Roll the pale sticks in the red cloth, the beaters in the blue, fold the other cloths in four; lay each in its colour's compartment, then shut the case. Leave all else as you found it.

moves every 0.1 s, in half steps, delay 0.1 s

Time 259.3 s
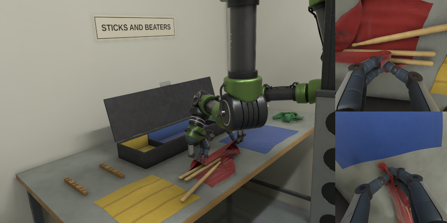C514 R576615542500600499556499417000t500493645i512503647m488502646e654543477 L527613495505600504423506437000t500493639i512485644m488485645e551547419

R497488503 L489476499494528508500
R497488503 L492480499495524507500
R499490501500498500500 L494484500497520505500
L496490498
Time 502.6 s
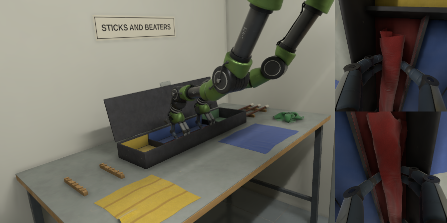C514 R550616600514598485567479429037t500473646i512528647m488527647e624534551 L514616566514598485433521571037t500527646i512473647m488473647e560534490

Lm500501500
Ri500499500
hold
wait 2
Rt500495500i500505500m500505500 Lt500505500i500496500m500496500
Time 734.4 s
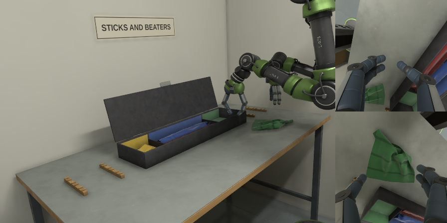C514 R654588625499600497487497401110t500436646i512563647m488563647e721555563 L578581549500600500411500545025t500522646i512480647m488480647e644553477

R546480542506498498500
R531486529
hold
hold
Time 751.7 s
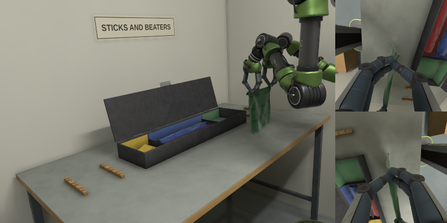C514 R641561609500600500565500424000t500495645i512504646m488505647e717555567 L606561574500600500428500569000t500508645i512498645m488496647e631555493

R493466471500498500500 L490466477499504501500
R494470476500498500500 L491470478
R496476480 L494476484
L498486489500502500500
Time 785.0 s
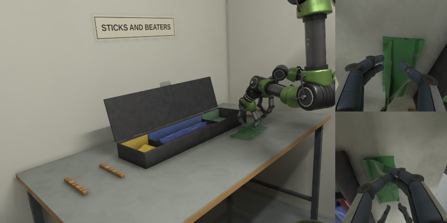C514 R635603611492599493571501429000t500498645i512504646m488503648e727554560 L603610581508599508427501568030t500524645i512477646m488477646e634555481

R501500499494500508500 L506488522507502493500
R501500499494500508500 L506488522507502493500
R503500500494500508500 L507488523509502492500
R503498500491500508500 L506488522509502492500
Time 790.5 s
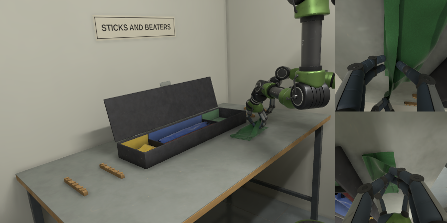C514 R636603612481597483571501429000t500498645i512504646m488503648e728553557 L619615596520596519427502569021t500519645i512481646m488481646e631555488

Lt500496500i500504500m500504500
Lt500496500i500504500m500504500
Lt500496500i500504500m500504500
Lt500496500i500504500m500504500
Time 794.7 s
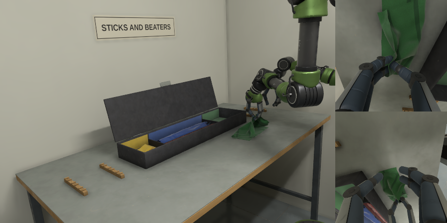C514 R651593627491599492552498415035t500473645i512525646m488525646e725553555 L617603598506600506426500568000t500504645i512497647m488497646e630555497

R519498515 L500492500496500504500
hold
R503498500501502499500 L501498499
hold
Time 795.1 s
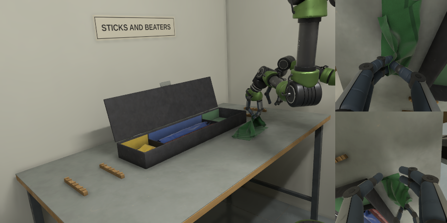C514 R654593630493600494548498412035t500473645i512525646m488525646e724554556 L616602598504600504426500568000t500504645i512497647m488497646e630555499

hold
hold
hold
R501500499
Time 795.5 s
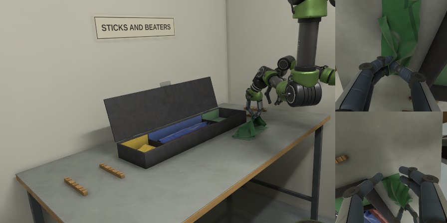C514 R654593630494600494547498412035t500473645i512525646m488525646e724554556 L616602598504600503426500568000t500504645i512497647m488497646e630555499

hold
hold
hold
hold
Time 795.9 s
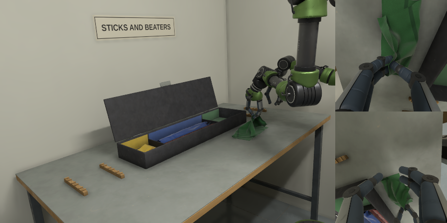C514 R654593630494600494547498412035t500473645i512525646m488525646e724554556 L616602598504600503426500568000t500504645i512497647m488497646e630555499

hold
hold
hold
hold
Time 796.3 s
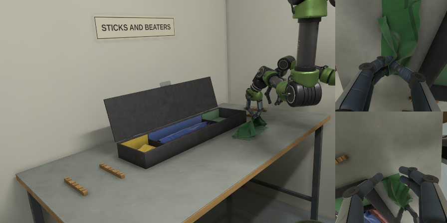C514 R654593630494600494547498412035t500473645i512525646m488525646e724554556 L616602598504600503426500568000t500504645i512497647m488497646e630555499

hold
hold
hold
L502502496503500503500
L503506495505500506500
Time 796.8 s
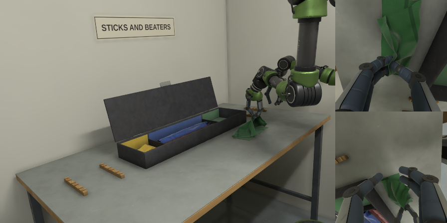C514 R654593630494600494547498412035t500473645i512525646m488525646e724554556 L616602598504600503426500568000t500504645i512497647m488497646e630555499

L506514492508500512500
L508518491510500515500
L509520489513500518500
L509520489513500518500
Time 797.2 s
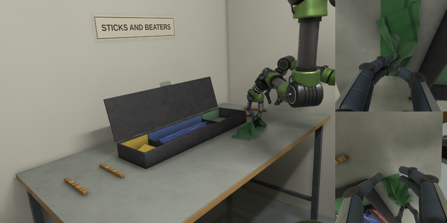C514 R654593630494600494547498412035t500473645i512525646m488525646e724554556 L617604598498600507427494568000t500504645i512497647m488497646e630555495

L509520489514500519500
L509520489515500516500
L508522488516500518500
L509520489516500518500
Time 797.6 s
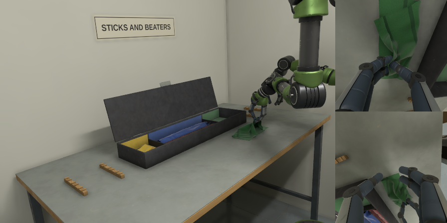C514 R654593630494600494547498412035t500473645i512525646m488525646e724554556 L618608596487598516428479566000t500504645i512497647m488497647e630555489

L509520489516500518500
L508518491517500517500
L508520491517500517500
L506520489517500517500
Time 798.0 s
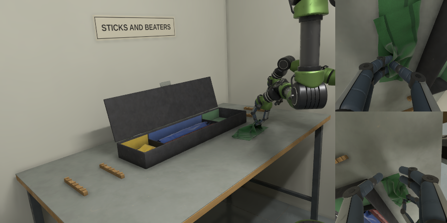C514 R654593630494600494547498412035t500473645i512525646m488525646e724554556 L619611595478594524431467564000t500504645i512497647m488497647e629555486

L509520489519500518500
L509518489519500518500
L508516491516500515500
L505512493512500511500
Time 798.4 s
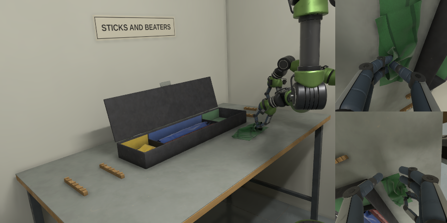C514 R654593630494600494547498412035t500473645i512525646m488525646e724554556 L620615594468588534435453560000t500504645i512497647m488497647e627555483

hold
L501504499504500502500
L501500499
hold
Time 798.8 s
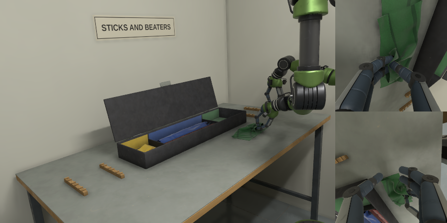C514 R654593630494600494547498412035t500473645i512525646m488525646e724554556 L621616593464585539437447557000t500504645i512497647m488497647e627555482

hold
hold
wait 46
L499494501496500498500
L496488504493500495500
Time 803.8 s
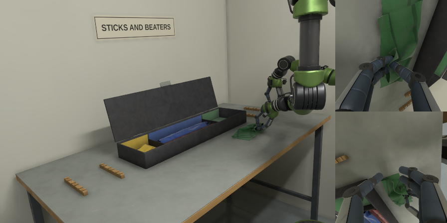C514 R654593630494600494547498412035t500473645i512525646m488525646e724554556 L621616593464585539437448557000t500504645i512497647m488497647e627555482

L491478508489500491500
L488474511485500486500
L487470512484500485500
L485468513483500483500
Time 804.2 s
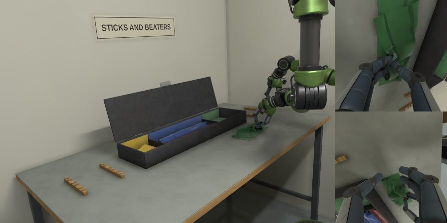C514 R654593630494600494547498412035t500473645i512525646m488525646e724554556 L619612595470590532433457561000t500504645i512497647m488497647e628555484

L485468513483500483500
L485468513483500483500
L485468513483500483500
L485470513483500483500
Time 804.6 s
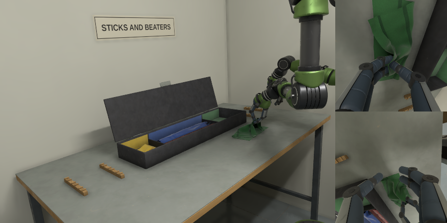C514 R654593630494600494547498412035t500473645i512525646m488525646e724554556 L617608597479595523430468564000t500504645i512497647m488497647e629555486

L483472517483500483500
L481478517481500485500
L478484520482500486500
L476490521482500486500
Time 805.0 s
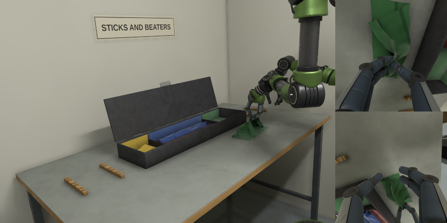C514 R654593630494600494547498412035t500473645i512525646m488525646e724554556 L613603600489599512428484567000t500504645i512497647m488497646e630555495

L477494523485500486500
L477496523487500488500
L477498523488500489500
L476498521488500489500
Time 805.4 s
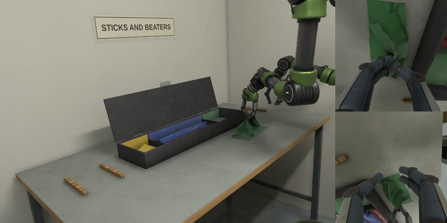C514 R654593630494600494547498412035t500473645i512525646m488525646e724554556 L610603603496600504427494568000t500504645i512497647m488497646e630555502

L476500521487500488500
L476498521488500487500
L481500517491500490500
L485498513493500493500
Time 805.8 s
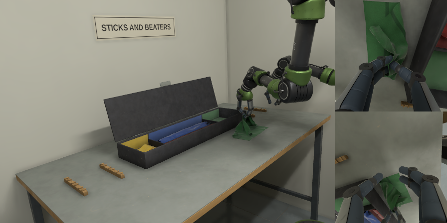C514 R654593630494600494547498412035t500473645i512525646m488525646e724554555 L606603607503600496427505568000t500504645i512497647m488498646e628554511

L493498507
hold
L499498499
L500498497500500500500
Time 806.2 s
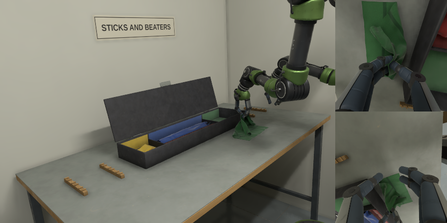C514 R654593630494600494547498412035t500473645i512525646m488525646e724554555 L604603609506600494427508568000t500504645i512497647m488498646e627553515

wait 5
R500498497t500503500i500497500m500497500 Lm500522487
Rt500505499i500496499m500496499 Lt500483489i500514492m500513492
R499498496t500502500i500498500m500497500 Lt500503497i500496497m500495498
R498498494t500506498i500495499m500495499 Lt500517500i500486499m500482500
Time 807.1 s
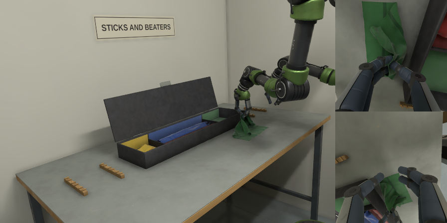C514 R654593629494600494547498412028t500477645i512522646m488522646e724554556 L604603609506600494427508568000t500505644i512496646m488497646e627553515

Rt500514495i500489497m500489497 Lt500520501i500482500
R498500494500498500500t500502500i500499500m500499500 L499496499t500519502i500482501m500482501
Rt500495502i500503501m500504501 L500494497t500508501i500490501m500492501
R496500496i500506502 L500492497t500501501i500497501
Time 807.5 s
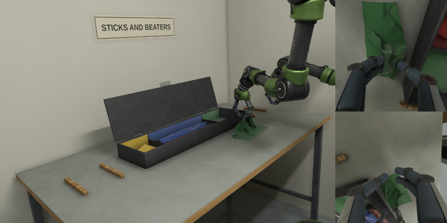C514 R654593629494600494548498412020t500482644i512519645m488518645e724554556 L604603609506600494427508568030t500525645i512478646m488478646e627553515

R495500494t500495502 L500490497
R493500493500498500500 L499488496m500501500
R492502491 L499484493501500501500
R491504490500496500500 L499480490
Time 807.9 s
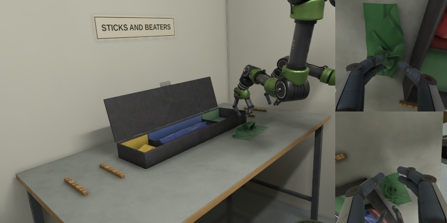C514 R652593628494600494549498413028t500477646i512522646m488522646e725554556 L604601608506600494427508568028t500523646i512478647m488478647e627553515

R489506488501494499500 L499476487503500503500
R488508487503494500500 L497474484503500503500
R487510485503492500500 L496480474503500503500
R484514482501492499500 L495490464503500503500
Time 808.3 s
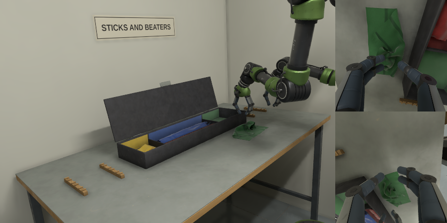C514 R650595626494600495552499414028t500477646i512522646m488522646e725553556 L603597606504600496427506568028t500523646i512478647m488478647e628554512

R483516481501492499500 L496504456503498503500
R480518480501490499500 L497512454
R479518479501490499500 L496518453501498501500
R477520477501488499500 L496520453
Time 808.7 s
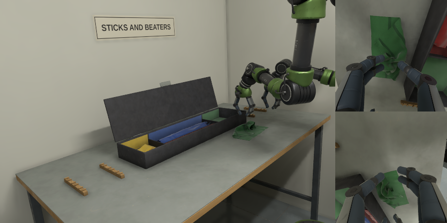C514 R648597624496600496556499417028t500477646i512522646m488522646e726553557 L603598600503600497426504567028t500523646i512478647m488478647e628555506

R477522477503488497500 L497520452501498501500
R477522477504488499500 L497520452
R477520477504488499500 L497520452501498501500
R477520477501490499500 L496520453
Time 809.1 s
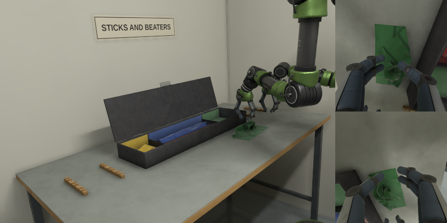C514 R644601620497600497561499421028t500477646i512522646m488522646e726554559 L602602592502600498426503567028t500523646i512478647m488478647e630555498

R476520476501488499500 L499520453501498501500
R477522477501488499500 L499520453
R477522477501488499500 L499520453503498503500
R477522477503488500500 L496520453
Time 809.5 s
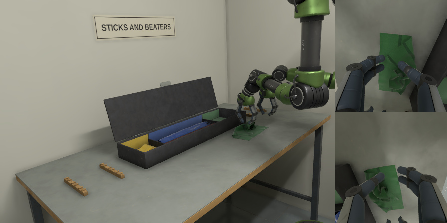C514 R639605616499600498567499426028t500477646i512522646m488522646e726554561 L601606583501600499425502566028t500523646i512478647m488478647e632555488

R477520477504488499500 L497520452
R479520476503488497500 L496520453501500501500
R481518479501490499500 L497518460501500501500
R485514484 L499514469
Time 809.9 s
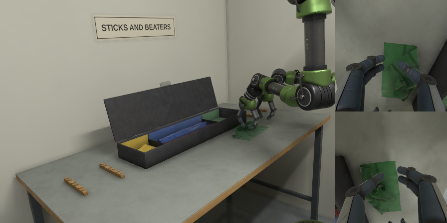C514 R635609612500600500572500431028t500477646i512522646m488522646e725554562 L601609575500600500425500566028t500523646i512478647m488478647e634554480

R492508491500496500500 L500506482
hold
hold
L501500499
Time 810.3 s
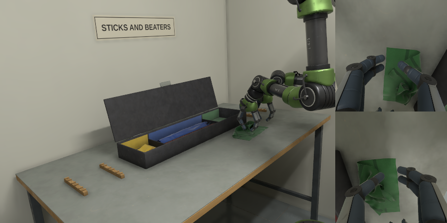C514 R634610611500600500574500432028t500477646i512522646m488522646e725554563 L600610573500600500425500566028t500523646i512478647m488478647e634554478

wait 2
R500504500 L500504500
R500508503 L499510501
R500516506 L496516504
R499522508 L493522504
